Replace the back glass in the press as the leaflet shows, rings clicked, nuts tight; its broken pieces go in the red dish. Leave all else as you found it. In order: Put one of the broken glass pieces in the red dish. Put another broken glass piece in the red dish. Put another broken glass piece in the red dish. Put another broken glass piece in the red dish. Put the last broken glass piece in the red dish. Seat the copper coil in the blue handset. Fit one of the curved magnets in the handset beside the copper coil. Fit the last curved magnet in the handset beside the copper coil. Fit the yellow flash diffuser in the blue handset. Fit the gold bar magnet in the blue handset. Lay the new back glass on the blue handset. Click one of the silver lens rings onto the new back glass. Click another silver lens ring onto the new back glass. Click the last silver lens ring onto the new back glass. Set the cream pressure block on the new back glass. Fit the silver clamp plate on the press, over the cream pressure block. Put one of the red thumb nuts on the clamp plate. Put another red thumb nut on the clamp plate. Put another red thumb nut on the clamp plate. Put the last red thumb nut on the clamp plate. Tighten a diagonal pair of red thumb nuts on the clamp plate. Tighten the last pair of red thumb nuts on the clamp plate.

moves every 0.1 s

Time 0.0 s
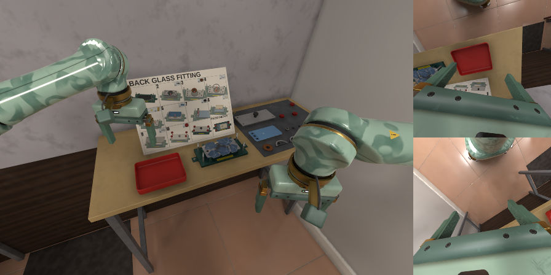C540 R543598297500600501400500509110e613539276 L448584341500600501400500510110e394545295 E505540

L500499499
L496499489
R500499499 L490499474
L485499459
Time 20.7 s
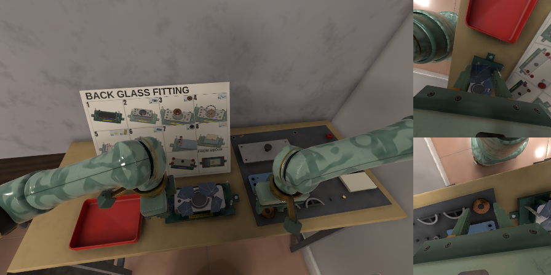C549 R543629292500600500401500488050e611546293 L468616292500600506479495598047e403581275 E493549

L439502493e450497459
L443509494e458501453
L449517494e467505450
L463526495
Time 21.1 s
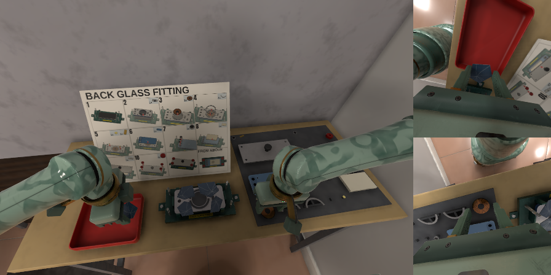C549 R543629293500600500401500488050e611546293 L445622290500600505479495598047e384582254 E493549

L478532497
L490530499
L497523499
L499512499
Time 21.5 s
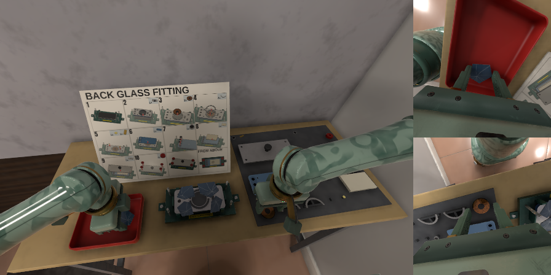C549 R543629293500600500401500488050e611546293 L440634289499600504479495598047e383587244 E493549

L500504499500500500511
hold
hold
hold
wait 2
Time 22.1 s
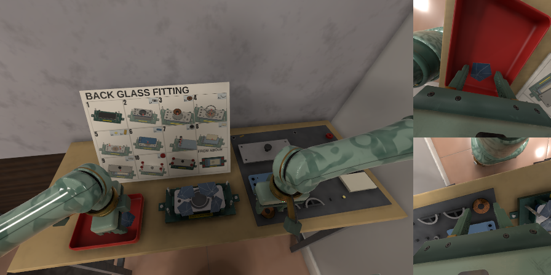C549 R543629293500600500401500488050e611546293 L440634290499600505479495598058e383588244 E493549

L501484500500500500497
L505469500
L519463501500500500486
L535464502501500500472
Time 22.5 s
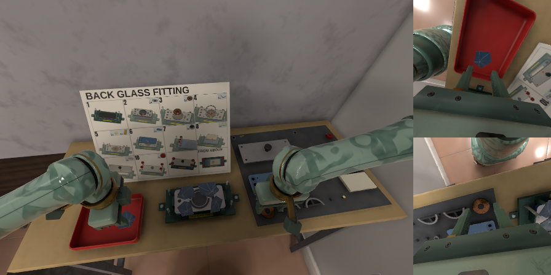C549 R543629293500600500401500488050e611546293 L447621290499600506479494598028e383583251 E493549

L548476503e531494551
L557489503e543500550
L558497503500500500500e549502543
L556501503501501500500e550504533
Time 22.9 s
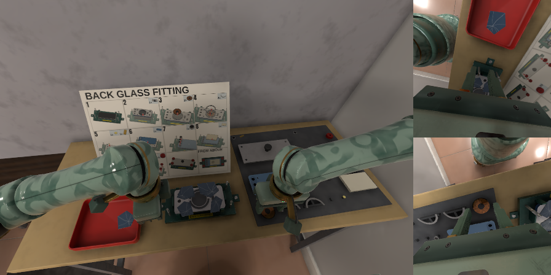C549 R543629292500600500401500488050e610546293 L471617291498600506479493598027e400581272 E493549

L548509501501501500500e544510519
L537516501501500500500e535516506
L522520500
L510520500
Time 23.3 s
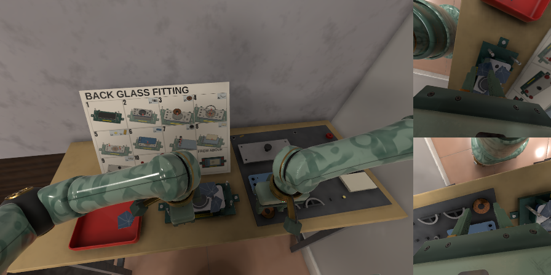C549 R543629292500600500401500488050e610546293 L485624292498600507479493598027e416587277 E493549

L503516500
L500511499
L500505499
L501501500
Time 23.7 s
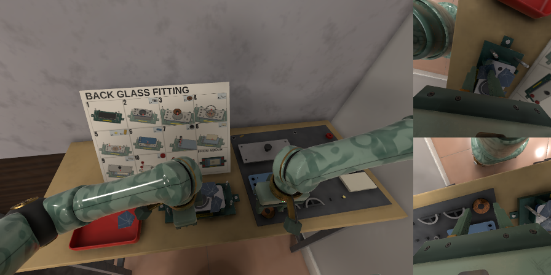C549 R543629293500600500401500488050e611546293 L485628292498600507479492598027e417591274 E493549

L505501500
L510501500
L513501500e512504501
L513501500
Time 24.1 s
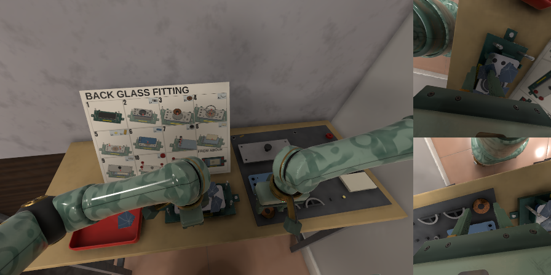C549 R543629293500600500401500488050e610546293 L490628292498600508479492597027e421591275 E493549

L513501499
L512501500
L507501500
L502500500
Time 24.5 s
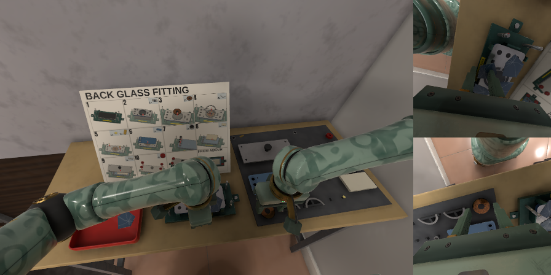C549 R543629293500600500401500488050e610546293 L493628292498600508479492597027e425591276 E493549

L500495499
L500489500500500499520
L500490506499500499500
L500494511497500499500
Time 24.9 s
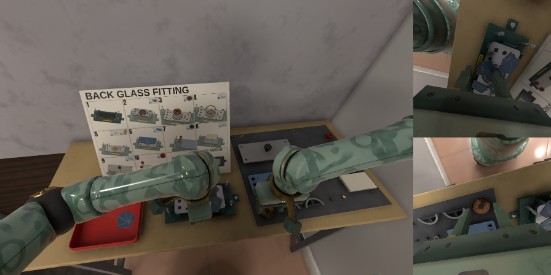C549 R543629293500600500401500488050e610546293 L493625293499600507479493598047e425589278 E493549

L500497508
hold
hold
hold
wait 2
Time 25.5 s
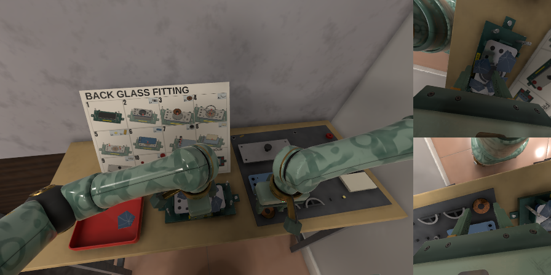C549 R543629293500600500401500488050e610546293 L493624295499600505479495598047e425588279 E493549

hold
L499502499500507500500e501505495
L498504499500514500500
L498504499500516500500
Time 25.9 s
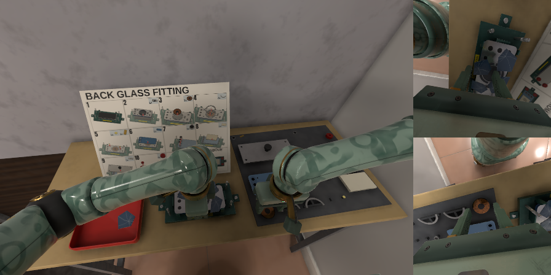C549 R543629293500600500401500488050e610546293 L493625295500600505489495599047e425590277 E493549

L498504499500516500500
L498505498500516500500
L498505498501515500500e497501499
L499505499501509500500
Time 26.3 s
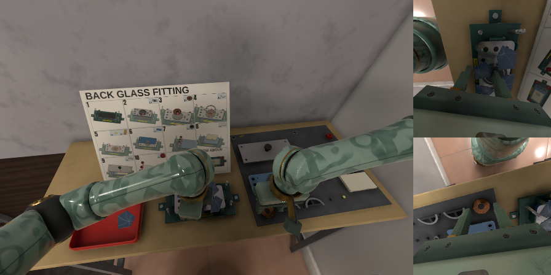C549 R543629293500600500401500488050e610546293 L492627294501600505514495599047e424592275 E493549

L500505500
hold
hold
L500500499500500500497
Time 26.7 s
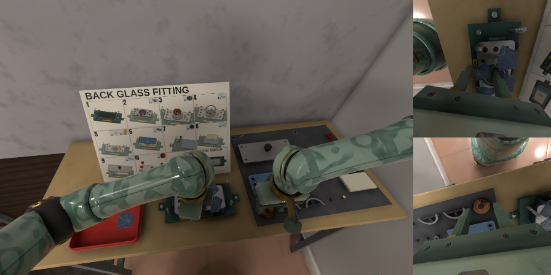C549 R543629293500600500401500488050e611546293 L492629294501600505516495599047e424592275 E493549

hold
L500500500500500500497
hold
L499500500500499500497
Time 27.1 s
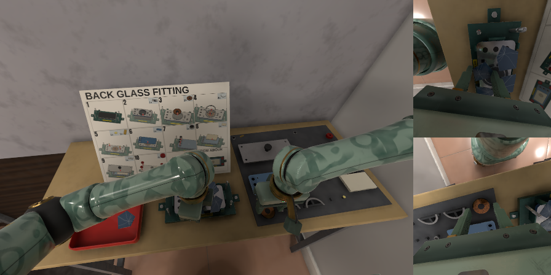C549 R543629293500600500401500488050e611546293 L492629294501600505517495598042e424592275 E493549

hold
hold
hold
L497485499
L490471498
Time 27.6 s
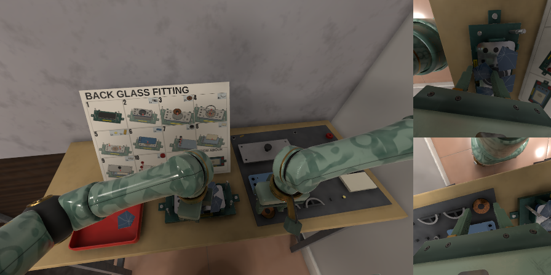C549 R543629292500600500401500488050e610546293 L492628294501600505516495599042e423590276 E493549

L472471497
L454478495e456481496
L443486493e448489481
L439495492e447495469
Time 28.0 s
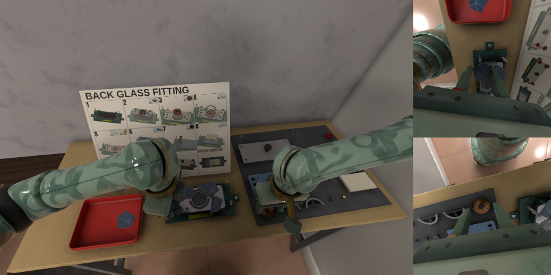C549 R543629293500600500401500488050e611546293 L474616292501600506516494599042e405582275 E493549

L439499492499501501497e448496460
L438500493e451494455
L438500493e455491451
L439502492e460487448
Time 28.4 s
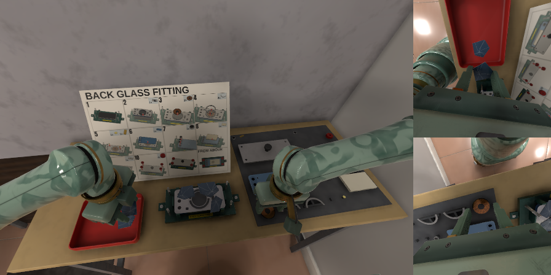C549 R543629293500600500401500488050e611546293 L450616290501600505516495599042e383580255 E493549

L442508492e467486447
L447515493e474488449
L461525495
L477532497
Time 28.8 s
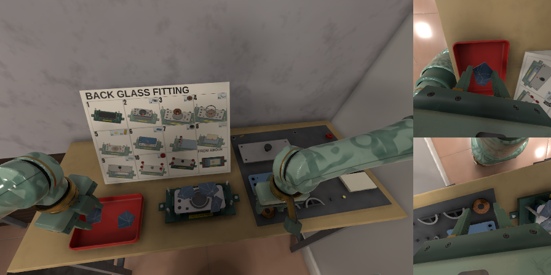C549 R543629293500600500401500488050e611546293 L424623287501600504517496599042e372575234 E493549

L489530499
L497523499
L500513499
L501504500501500500511
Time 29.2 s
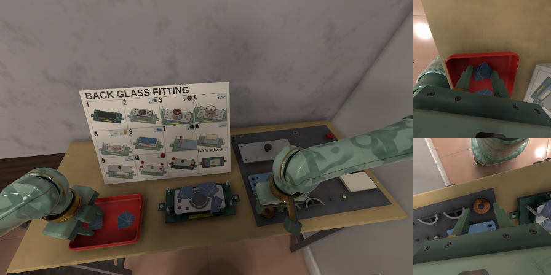C549 R543629293500600500401500488050e611546293 L421634286501600504516496599042e373579229 E493549

hold
L500499499
hold
hold
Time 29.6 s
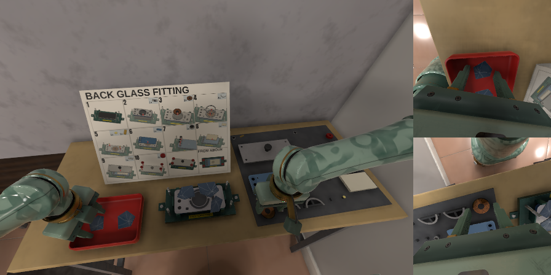C549 R543629293500600500401500488050e611546293 L421634286501600505517495598053e373578229 E493549

hold
L502484501
L505469502499500500495
L518463506
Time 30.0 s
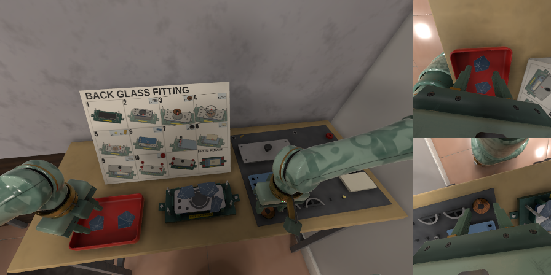C549 R543629293500600500401500488050e611546293 L423625287500600504516496599048e372576232 E493549

L533465511498500500495
L546476515497500500500
L554489518497500501495
L556496519497500501500e541510556
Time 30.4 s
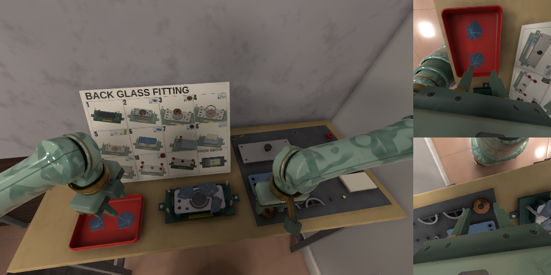C549 R543629292500600500401500488050e610546293 L444617294499600501517499599037e381578255 E493549

L557498519498501500500e545508550
L557500518498501500500e547504545
L557500518497500500500e550501540
L557499519e552500534
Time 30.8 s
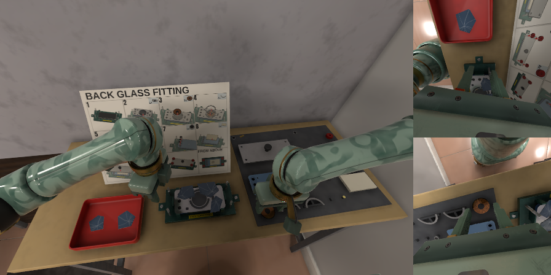C549 R543629293500600500401500488050e610546293 L470617303498600496517504598037e403580275 E493549

L558500519498501499497e554500528
L556502518498501499500e554501521
L553504517498500499500e554502514
L544510514499500499500e548507505
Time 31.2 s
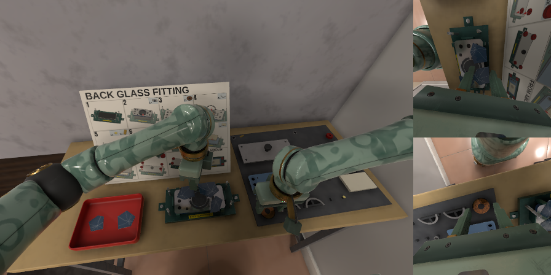C549 R543629293500600500401500488050e610546293 L494618311498600492518508598034e428579286 E493549

L534516510e538512497
L520520506500500499500e525515492
L508521503
L502517501
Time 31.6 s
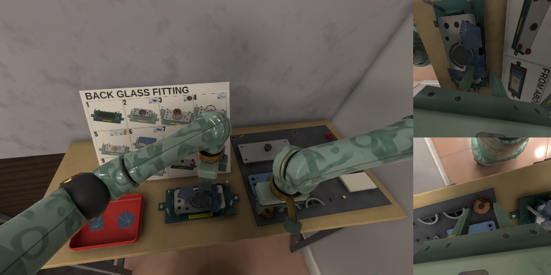C549 R543629292500600500401500488050e610546293 L502626313498600491518509598034e440584284 E493549

L500511500
L499506499
hold
L495502499
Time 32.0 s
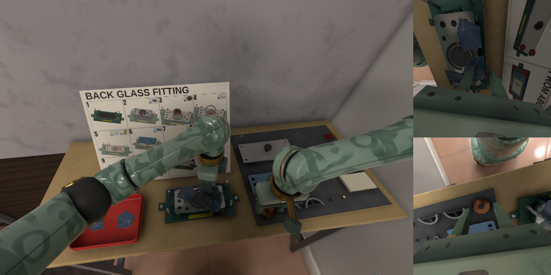C549 R543629293500600500401500488050e610546293 L501628313498600492518508598034e440586282 E493549

L491502499
L489502500
L490502499
L494502499
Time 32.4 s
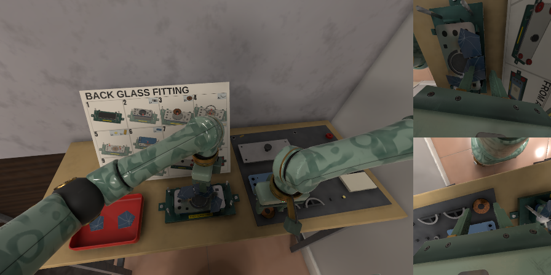C549 R543629293500600500401500488050e610546293 L498628313498600492518508598034e437586282 E493549

L497501499
L499495500
L500490499500501500517
L501491496501506500500
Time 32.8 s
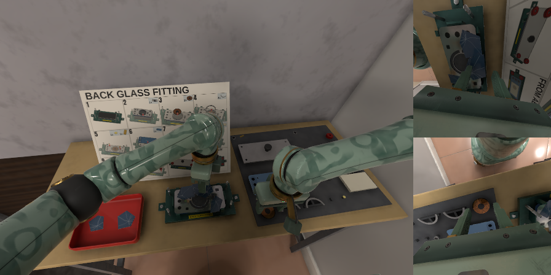C549 R543629292500600500401500488050e611546293 L498625312498600492520508598052e436585283 E493549

L503495493502511499513
L504497492502512499500e502505496
L504498493501512500500
L503499496501507500500
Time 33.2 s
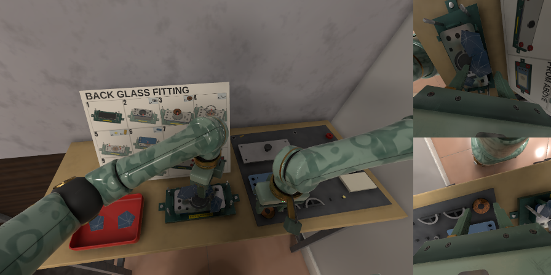C549 R543629293500600500401500488050e610546293 L499625310498600495536506593058e436586282 E493549

L501499498
hold
hold
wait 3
L499506499500499500500
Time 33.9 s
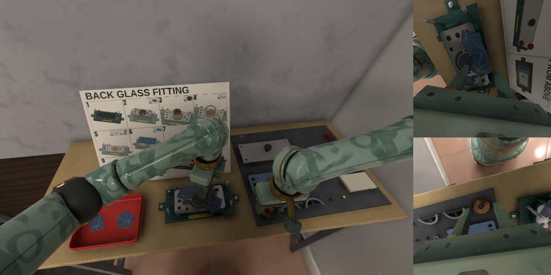C549 R543629293500600500401500488050e610546293 L499624309498600495537505593058e436586282 E493549

L499511499500497500500
L499510499
L500507500
hold
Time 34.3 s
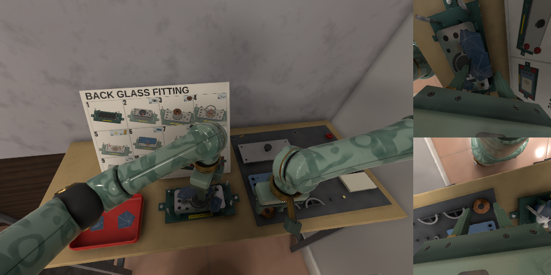C549 R543629293500600500401500488050e610546293 L499629309498600495535505594058e436589280 E493549

hold
L500500499500500500497
hold
hold
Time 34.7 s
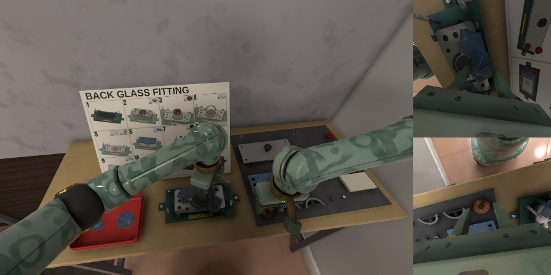C549 R543629293500600500401500488050e610546293 L499629309498600495535505594055e437589280 E493549

L500500500500500500497
hold
L500500500500500500497
hold
L500500500500500500497
hold
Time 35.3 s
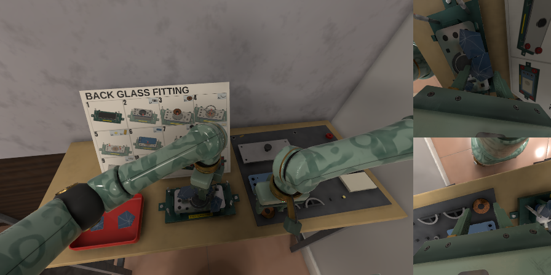C549 R543629293500600500401500488050e610546293 L499629309498600495535506594052e437589280 E493549

hold
L496486498
L490472496
L474471493
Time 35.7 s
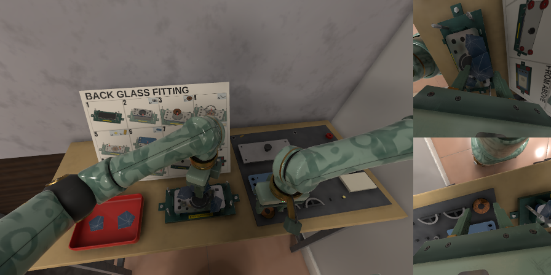C549 R543629293500600500401500488050e610546293 L496621308498600495535505594052e433585283 E493549

L458477488e454486501
L447486484e447493490
L443494482e445497481
L442499481
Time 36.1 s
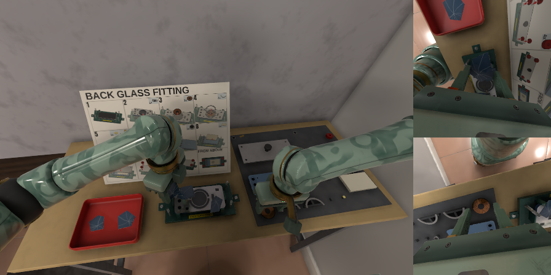C549 R543629293500600500401500488050e611546293 L472616301499600496535504594052e411581279 E493549

L442500481
L442500482e451497464
L442501482e455499457
L445508483
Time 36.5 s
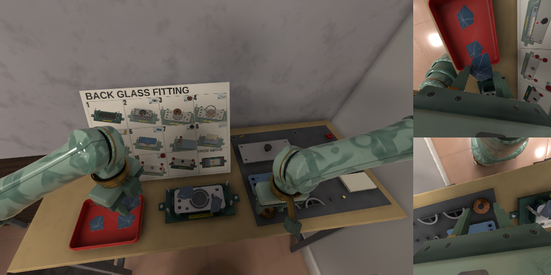C549 R543629293500600500401500488050e611546293 L447617294499600496535505594052e389580263 E493549

L450516485
L464525488
L479531493
L491530497e504519478
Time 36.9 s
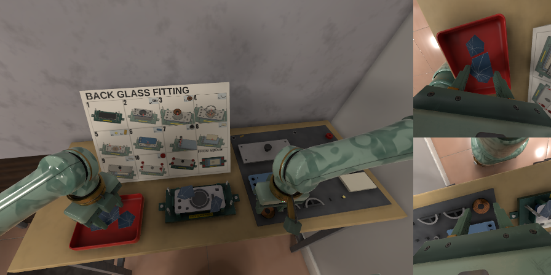C549 R543629293500600500401500488050e611546293 L434629290498600495535506594052e381584245 E493549

L497523499e507517486
L500513499501500500500
L500503500501500500511
L500499500
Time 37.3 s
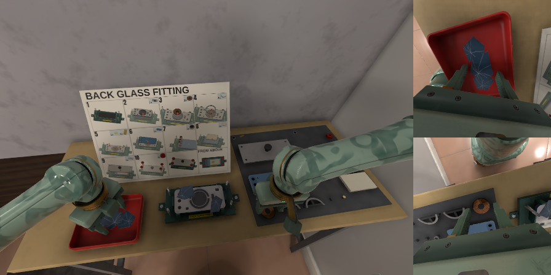C549 R543629293500600500401500488050e611546293 L433634289498600495535505594063e383588241 E493549

hold
hold
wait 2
L501485500500499500497
L504471502500497500486
